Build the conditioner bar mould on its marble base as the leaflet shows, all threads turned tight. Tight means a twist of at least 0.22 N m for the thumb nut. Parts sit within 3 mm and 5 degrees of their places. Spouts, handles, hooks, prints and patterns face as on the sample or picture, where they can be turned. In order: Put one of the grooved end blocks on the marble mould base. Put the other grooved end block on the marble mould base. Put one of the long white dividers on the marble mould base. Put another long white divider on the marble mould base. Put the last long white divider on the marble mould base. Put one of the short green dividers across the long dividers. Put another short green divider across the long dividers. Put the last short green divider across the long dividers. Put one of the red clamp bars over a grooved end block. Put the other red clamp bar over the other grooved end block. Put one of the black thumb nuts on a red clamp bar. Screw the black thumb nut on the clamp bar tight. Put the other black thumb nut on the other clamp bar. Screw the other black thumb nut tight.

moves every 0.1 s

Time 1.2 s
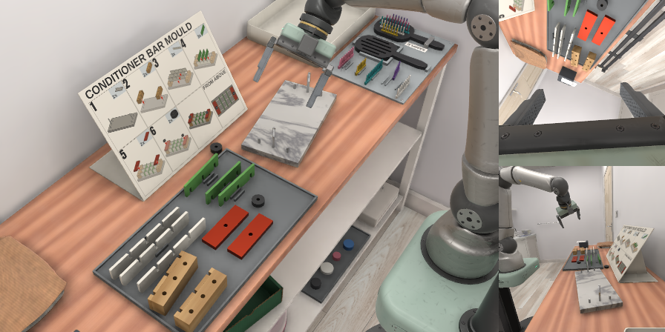C546 R518685480457571444590536476110e598618445

hold
R500502500
R500508500e500508500
R500515500e500516500
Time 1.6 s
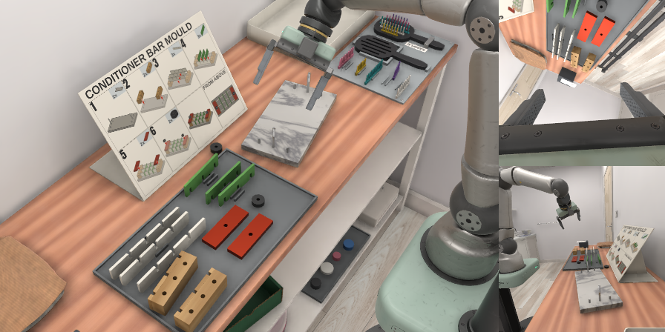C546 R518688480457571444590536476110e598619445

R500521500e500520500
R500525500e499521501
R500525500e499521501
R500521500e500520500
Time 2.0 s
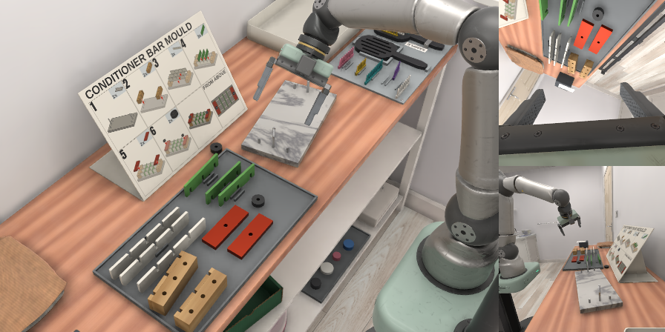C546 R518698480457571444590536476110e598628445

R500519500e500520500
R500519500e500520500
R500519500e500520500
R500520500e500520500
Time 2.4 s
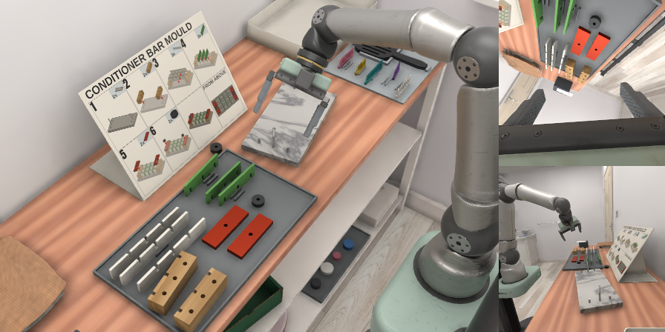C546 R518707480457571444590536476110e598637445

R500519500e500520500
R500518500e501520500
R500513500e501520499
R500506500e501512499
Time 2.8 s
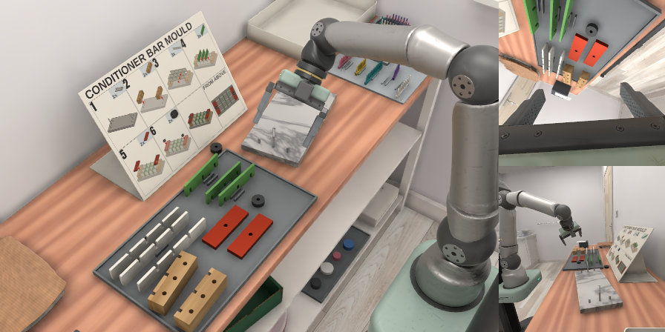C546 R518714480457571444590536476110e598646445

hold
hold
hold
hold
R493503492502502498460
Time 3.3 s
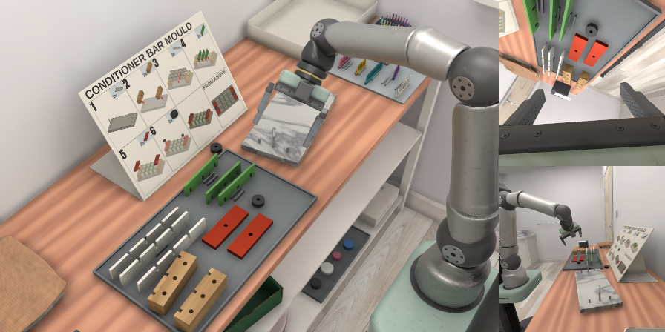C546 R518713479457571444590536476110e598647445

R484506482504503496460
R475509471506504494460
R469512466508506493475
R465513460509507491500
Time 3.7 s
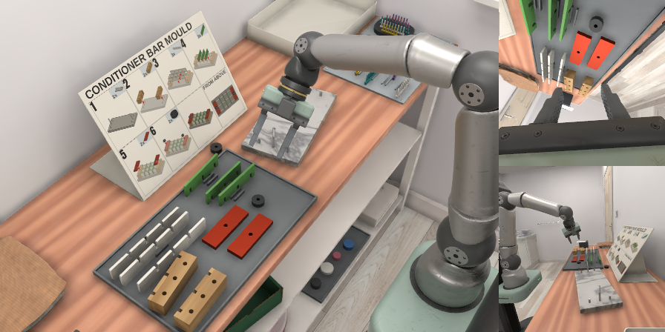C546 R508717468460579454591531473052e599646440

R463514457509507490500
R461514456509507490500
R461513456510507490500
R462514455510507490500
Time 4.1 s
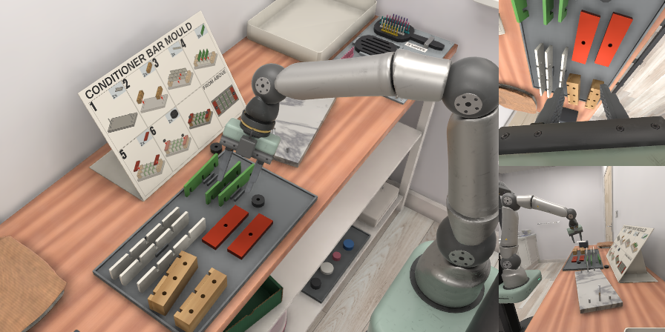C546 R491723449469590470592520467052e592647438

R462514455509507490500
R462513456508506490500
R462514456509505489500
R463518456509505489500
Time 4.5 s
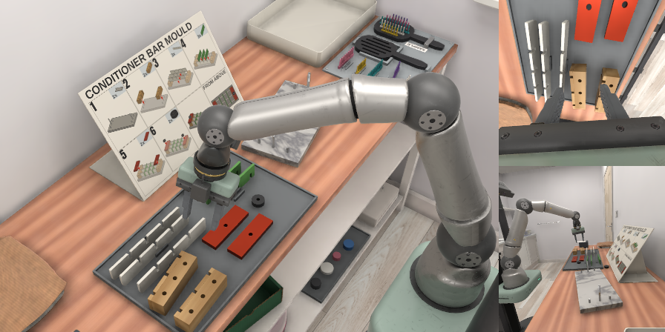C546 R474729429483597485592510462052e573654434

R466523459508505490500
R474531469508505491500
R483537480507504492500
R492533490504502494500
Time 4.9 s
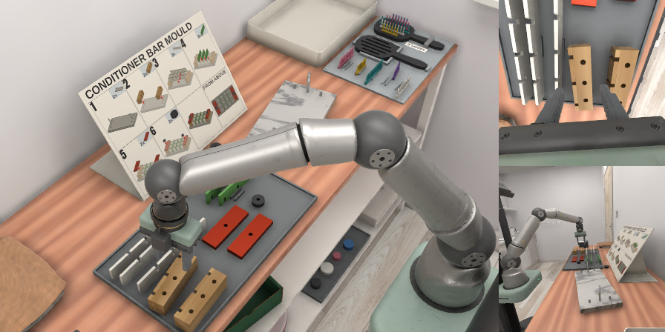C546 R463740415495600497590503456052e553666425

R497525496502501497500
R500513499
hold
hold
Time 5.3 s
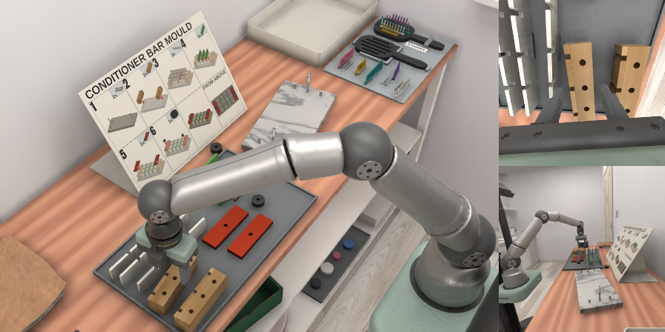C546 R462749413500600500589500455052e549669423

hold
R500509501
R500517501500500499500
R500518501
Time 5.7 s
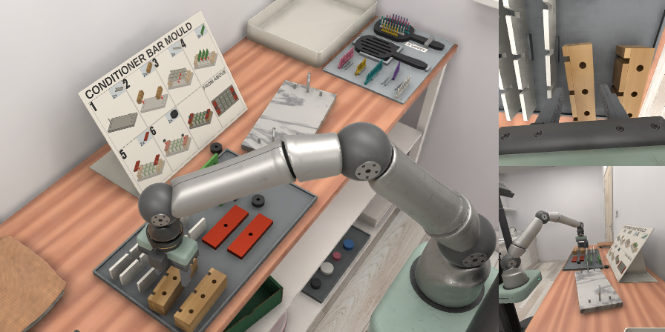C546 R462752414500600500589500455052e548670423

R500514500
R500508500
hold
hold
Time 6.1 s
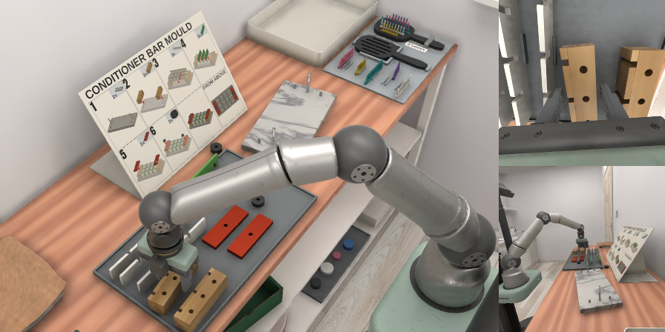C546 R462757414501600500589500455052e547671423

R500500500500500500460
R500500500500500500460
R500500500500500500463
hold
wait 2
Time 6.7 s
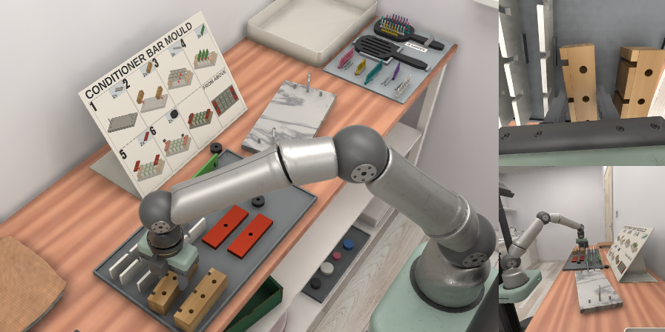C546 R462757414500600500589500455037e547671423

R500489500
R500477500
R500463500500499500500
R501454503500496500500
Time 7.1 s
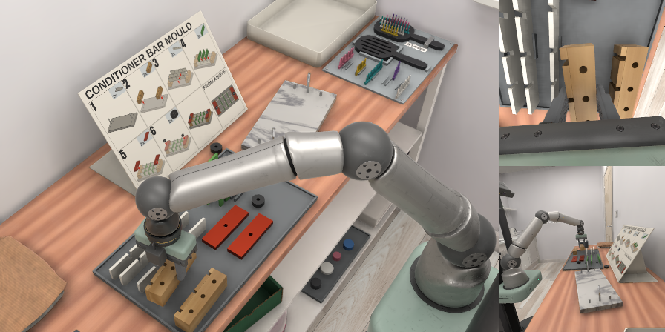C546 R462745414500600500590500456037e549670423

R508452516500491500500
R516458531500486500500
R523474545500484500500
R527490553500484500500
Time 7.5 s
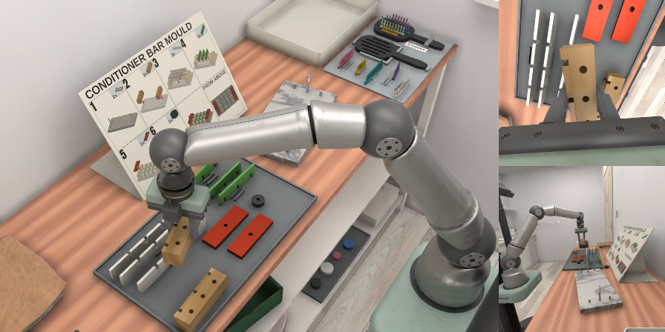C546 R469730429500600500597500476037e558662429

R529498557500484500500
R530499557500484500500
R530499557500484499500
R529499557500484499500
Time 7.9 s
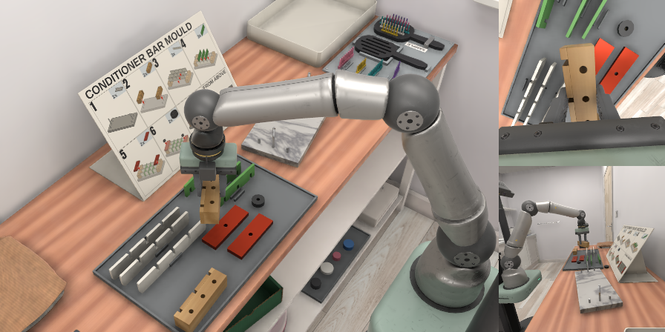C546 R483730455500600500600500501037e569656438

R529499557500484500500
R529500557500484500500
R530499557500484500500
R529499557501483500500
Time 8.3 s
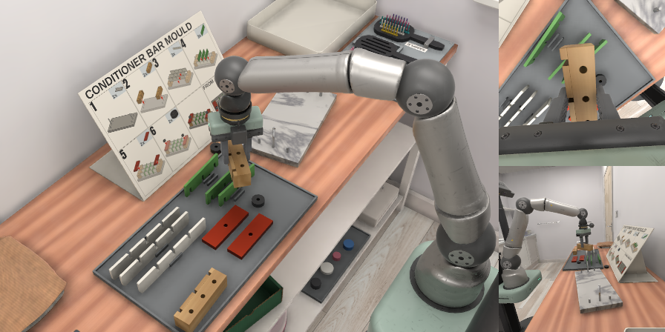C546 R495730480500600499597500525037e577653445

R529499557501483500500
R529500557500484499500
R529499557500484500500
R529499557500484500500
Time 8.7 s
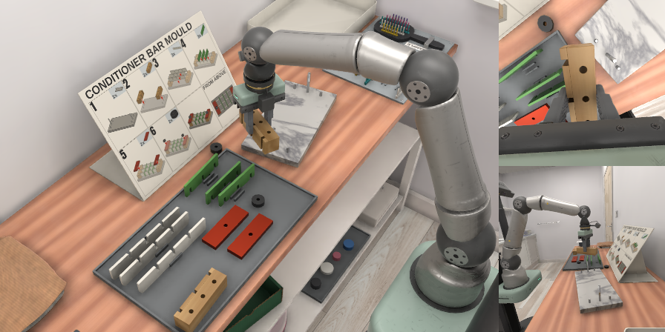C546 R508730506500600500587500549037e580654453

R530499557500484500500
R530500557500483500500
R529499557501483500500
R529499557501484500500
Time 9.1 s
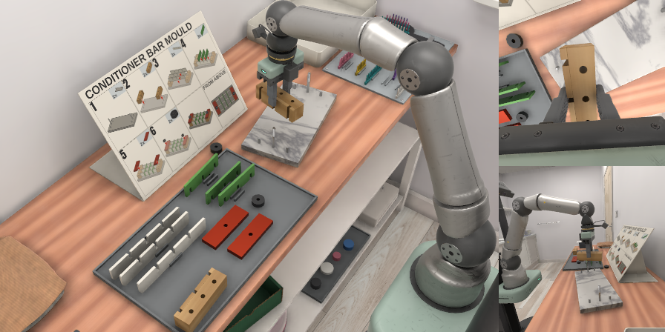C546 R521729531500600500572500569037e581657463

R529499557500484500500
R529499557500484500500
R529500556501484500500
R528500554501484500500
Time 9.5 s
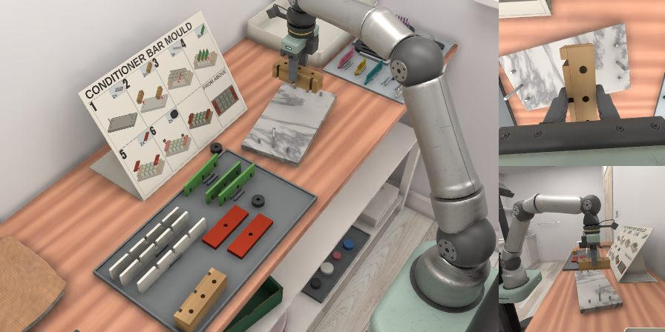C546 R534729556500600500553500585037e582664478

R525503548500487500500
R520506539500490500500
R513511525501494500500
R506514512
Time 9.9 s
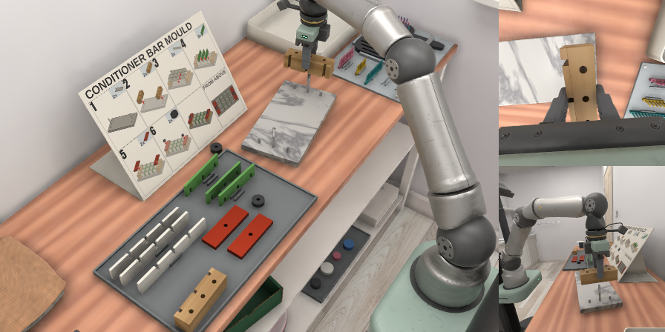C546 R541732571500600499542501591037e583673490

R502509504
R500503501
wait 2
R500500499
R500501499
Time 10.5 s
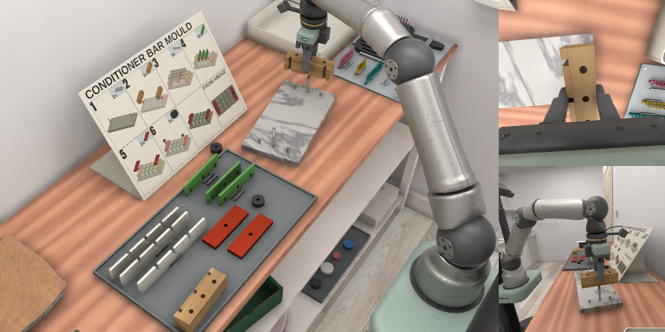C546 R542735572500600500542500591037e583674491

R500501498
R500503499
R500504499
R500505500
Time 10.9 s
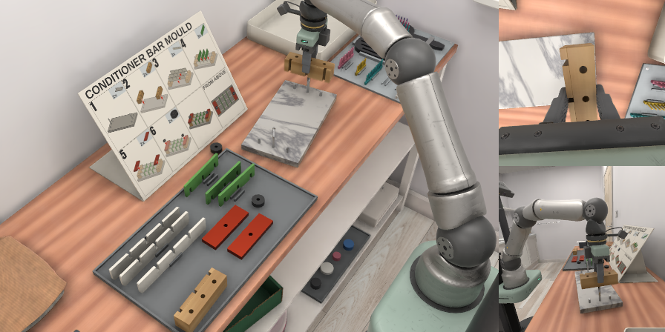C546 R542736571500600500542500591037e583673491

R500504500
R500505500
R500505500
R500505500
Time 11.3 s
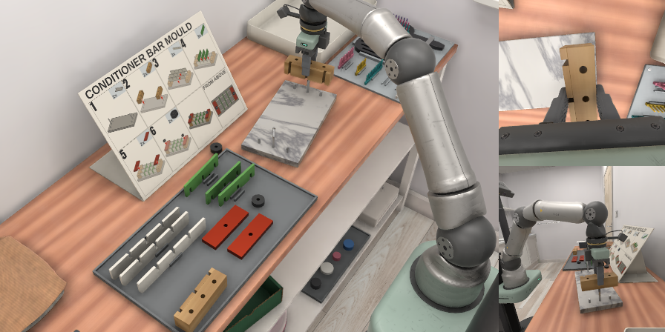C546 R542738571500600500542500591037e583673491

R500506500
R500506500
R500505500
R500505500
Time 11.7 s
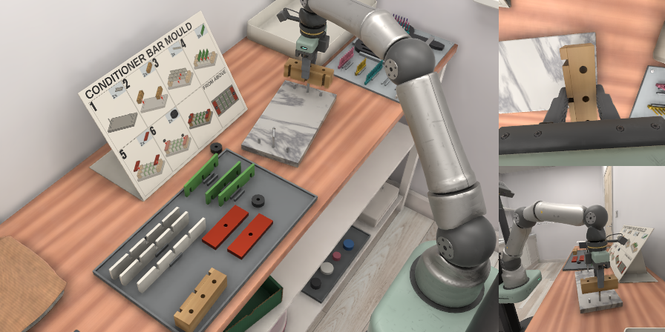C546 R542741571500600500542500591037e583674491

R500505500
R500505500
R500505500
R500505500
